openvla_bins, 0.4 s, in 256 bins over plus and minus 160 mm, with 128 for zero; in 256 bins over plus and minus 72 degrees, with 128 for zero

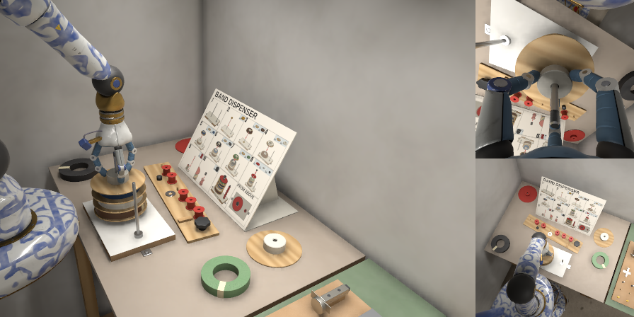R -322 37 1074, -4 89 45, -46 -42 78, 52, tips 0 -34 146, 30 17 146, -28 17 146. Base. Camera 676, 4 -89 -46

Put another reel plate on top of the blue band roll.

128 127 127 127 128 128 103 128 121 129 137 132 130 120 132 130 128 128 128
